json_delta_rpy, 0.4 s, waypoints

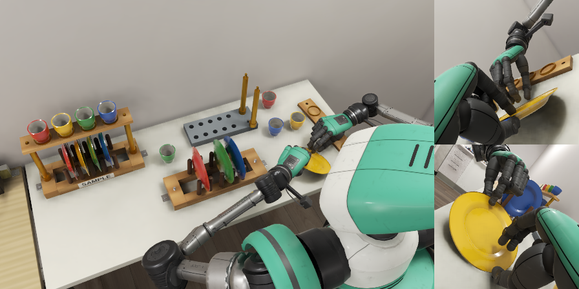R 451 -195 868, -5 59 -81, -7 80 59, 30, tips 15 24 124, 23 69 126, 6 69 125, -10 40 66, -21 39 59. L 395 -107 905, 28 -51 -81, -41 70 -59, 0, tips 16 -31 124, 17 -48 124, 6 -44 73, -10 -40 64, -21 -39 58. Base. Camera -158 435 1946, 55 -25 -80, -39 -92 2

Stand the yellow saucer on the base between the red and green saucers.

{"right": {"position": {"x": 2.4, "y": -4.5, "z": 3.5}, "rotation": {"roll": -1.5, "pitch": -0.4, "yaw": 0.0}, "thumb": {"thumb_x": 0.3, "thumb_y": 0.1, "thumb_z": 0.0}, "index": {"index_x": 0.0, "index_y": -0.2, "index_z": -0.2}, "middle": {"middle_x": 0.0, "middle_y": 0.1, "middle_z": 0.8}, "ring": {"ring_x": 0.2, "ring_y": 0.1, "ring_z": -0.9}, "little": {"little_x": -0.2, "little_y": 0.3, "little_z": 0.0}}, "left": {"position": {"x": 0.0, "y": -0.3, "z": 2.9}, "rotation": {"roll": 1.4, "pitch": 0.7, "yaw": 0.0}, "thumb": {"thumb_x": 0.6, "thumb_y": -7.2, "thumb_z": -2.1}, "index": {"index_x": 1.1, "index_y": 4.9, "index_z": -1.3}, "middle": {"middle_x": 0.0, "middle_y": 0.0, "middle_z": -3.8}, "ring": {"ring_x": 0.1, "ring_y": 0.0, "ring_z": -4.3}, "little": {"little_x": 0.8, "little_y": -0.9, "little_z": -3.8}}, "base": {"forward": 0.0, "left": -0.2, "turn_left": 0.0}}
